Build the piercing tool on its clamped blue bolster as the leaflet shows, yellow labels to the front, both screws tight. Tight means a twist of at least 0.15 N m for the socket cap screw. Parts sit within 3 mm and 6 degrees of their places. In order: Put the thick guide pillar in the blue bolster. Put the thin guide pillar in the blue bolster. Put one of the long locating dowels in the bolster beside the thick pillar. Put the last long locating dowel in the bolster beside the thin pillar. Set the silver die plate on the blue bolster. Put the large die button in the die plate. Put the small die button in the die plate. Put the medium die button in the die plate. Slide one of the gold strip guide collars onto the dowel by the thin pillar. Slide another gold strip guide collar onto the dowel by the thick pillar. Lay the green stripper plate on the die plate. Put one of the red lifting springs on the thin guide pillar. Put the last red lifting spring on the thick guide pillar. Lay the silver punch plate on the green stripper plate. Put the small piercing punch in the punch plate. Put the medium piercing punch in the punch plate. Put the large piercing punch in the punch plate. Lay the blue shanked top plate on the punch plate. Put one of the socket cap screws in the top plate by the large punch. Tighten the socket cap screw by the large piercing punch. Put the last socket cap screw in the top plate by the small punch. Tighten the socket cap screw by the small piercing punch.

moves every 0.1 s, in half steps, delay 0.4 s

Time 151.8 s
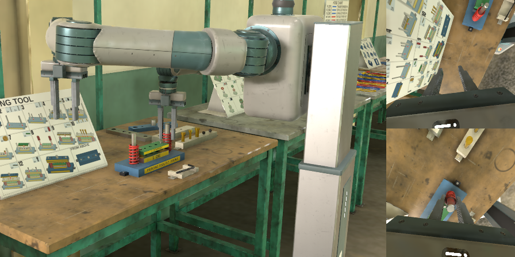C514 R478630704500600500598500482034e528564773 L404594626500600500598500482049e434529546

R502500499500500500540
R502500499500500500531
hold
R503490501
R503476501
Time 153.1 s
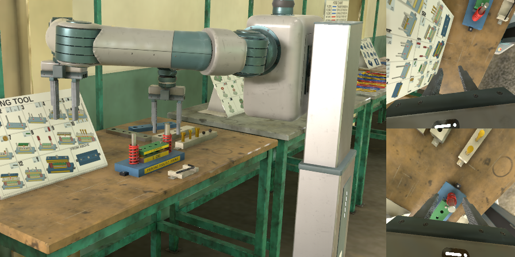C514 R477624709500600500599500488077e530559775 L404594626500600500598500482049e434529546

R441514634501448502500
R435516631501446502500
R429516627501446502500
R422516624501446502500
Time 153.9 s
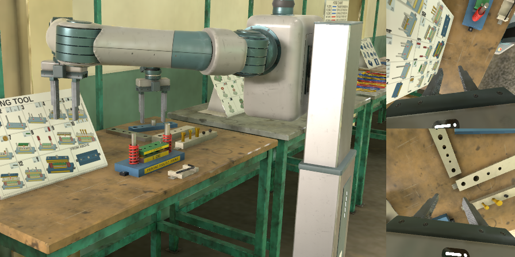C514 R460625750501600499591500542077e539553782 L405594626500600500598500482049e434529546

R420542584504458503500
R437548564503468501500
R456550541503478501500
R477540521
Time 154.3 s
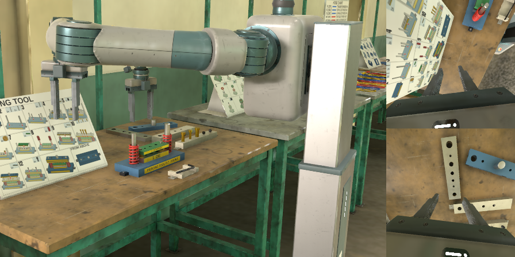C514 R446628769501600499575500566077e531553778 L405594626500600500598500482049e434529546

R490526507
R498514501502496504500
R502506499501498502500
hold
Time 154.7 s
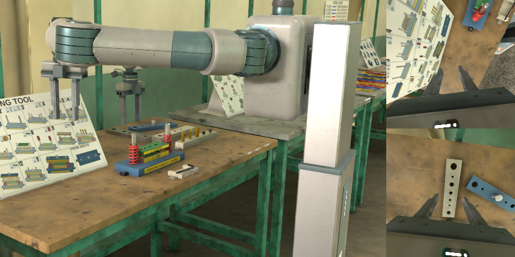C514 R435635781501600499560500580077e518555767 L404594626500600500598500482049e434529546

hold
hold
hold
hold
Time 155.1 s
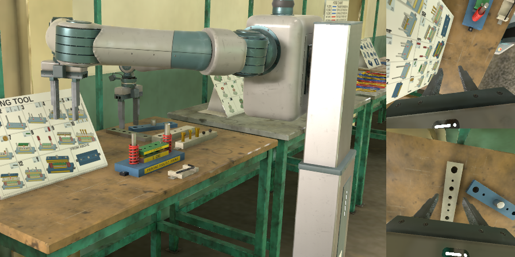C514 R434638782500600500558500581077e516557765 L405594626500600500598500482049e434529546

hold
hold
R504496498
hold
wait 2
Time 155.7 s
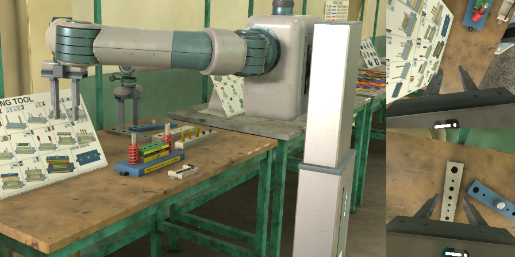C514 R433639782500600500558500582077e516557765 L404594626500600500598500482049e434529546

R504512498
R505526497
R505540497
R505546497
R504538498
R504528498
hold
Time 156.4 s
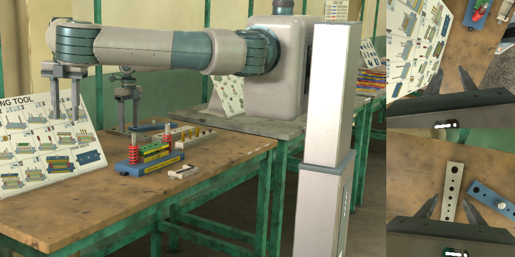C514 R433640782500600500558500581077e516558765 L405594626500600500598500482049e434529546

hold
hold
R503498501
hold
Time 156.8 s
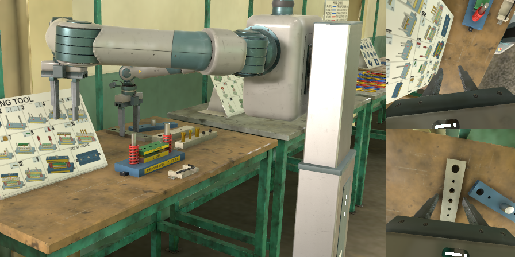C514 R434647782500600500558500582077e515561763 L404594626500600500598500482049e434529546

hold
hold
R504496498500500500460
R504496498500500500460
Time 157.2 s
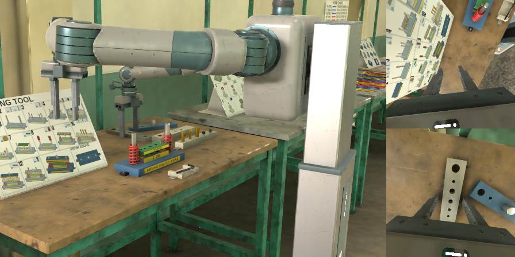C514 R434648782500600500558500582077e515562762 L405594626500600500598500482049e434529546

R504498498500500500460
R504498498500500500490
R504496498500500500490
R504482498500500500490
R504464498
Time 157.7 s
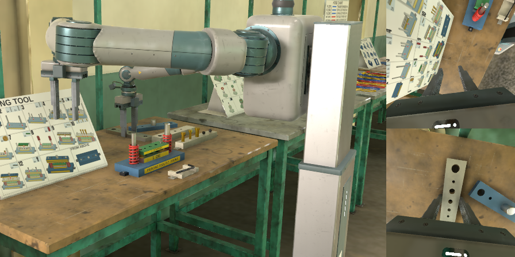C514 R434648782500600500558500581051e515562762 L404594626500600500598500482049e434529546

R504430495
R505396488501504502500
R516374460501518502500
R528380432501532502500
R537400402498544501500
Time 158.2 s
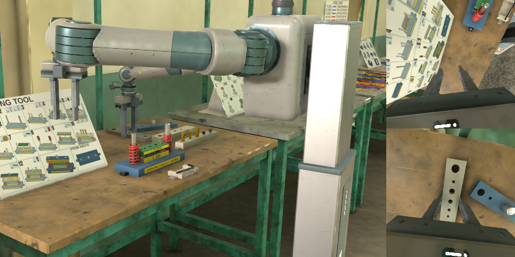C514 R434647782501600500558500582052e516561763 L404595626500600500598500482049e434529546

R541420384498552501500
R543436374497556499500
R545442369497558499500
R545448366497560499500
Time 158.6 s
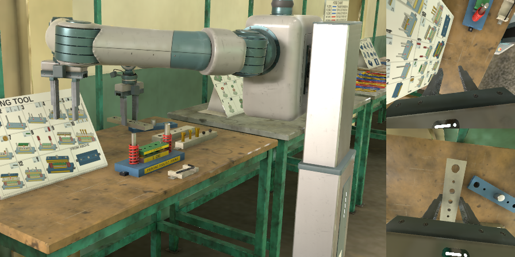C514 R435632777500600501564499577052e520554770 L404594626500600500598500482049e434529546

R547450365499560498500
R547452365500560500500
R546452363498560501500
R545452364498560501500
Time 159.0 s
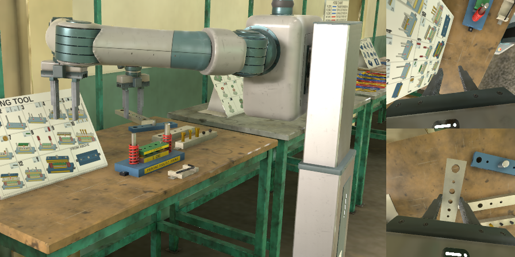C514 R441622759500600500584500554052e526550774 L404594626500600500598500482049e434529546

R545452364497560499500e470492477
R545452366497560499500e462490470
R547452365497560499500e457492464
R546454363498562501500e451490458
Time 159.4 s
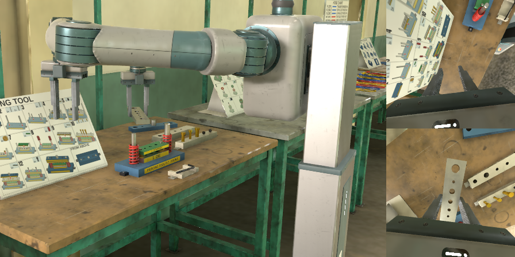C514 R448616738500600501597500523052e525549774 L404594626500600500598500482049e434529546

R546458363498562501500e449494454
R545466366498560501500e446496449
R544476371497558499500e446504444
R539494392497548499500e452510446
